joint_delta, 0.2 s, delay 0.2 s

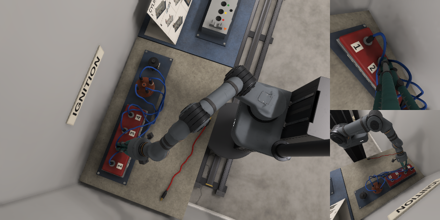R joints 14 -72 59 81 -87 36 13, 637 375 969, 67 14 -73, 70 19 68, 12. Torso joints 846. Base. Camera 385 347 2286, 7 -16 -98, -95 -32 -2

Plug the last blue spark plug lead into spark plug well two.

R463549479519552485446488 T499 B500500500
